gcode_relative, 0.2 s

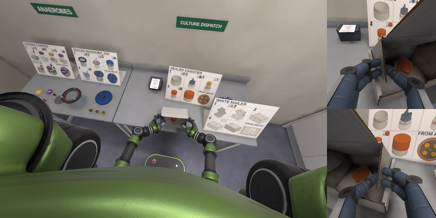R 451 -99 939, 84 36 -41, 39 -92 0, 1, tips 0 -11 145, 12 9 146, -12 5 144. L 439 92 942, 88 -22 -42, -24 -97 0, 0, tips 0 10 145, 12 -9 146, -12 -6 145. Base. Camera 91 11 1789, 44 8 -89, 18 -98 0

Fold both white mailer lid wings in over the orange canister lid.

T1 G91 G1 X-0.7 Y0.0 Z-0.7 A0.0 B0.0 C0.4 S0.0
T2 G91 G1 X-0.1 Y0.4 Z-1.1 A-0.1 B-0.2 C-0.2 S0.0
